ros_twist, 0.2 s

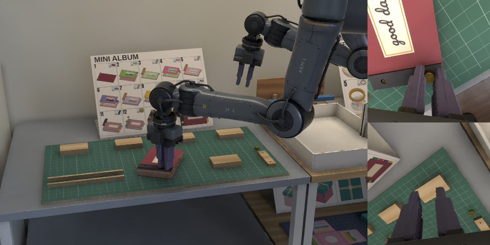R 278 -261 191, 17 0 -99, -99 0 -17, 22. L 448 141 52, 0 0 -100, -94 35 0, 15. Base. Camera 80 1380 702, 23 -90 -37, -97 -24 -1

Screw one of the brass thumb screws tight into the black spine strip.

right_twist: {linear: {x: 0.000, y: 0.000, z: 0.000}, angular: {x: 0.00, y: 0.00, z: 0.00}}
right_gripper: {position: 0.022}
left_twist: {linear: {x: 0.000, y: 0.002, z: 0.000}, angular: {x: 0.00, y: 0.00, z: -2.21}}
left_gripper: {position: 0.010}
cmd_vel: {linear: {x: 0.000, y: 0.000}, angular: {z: 0.00}}
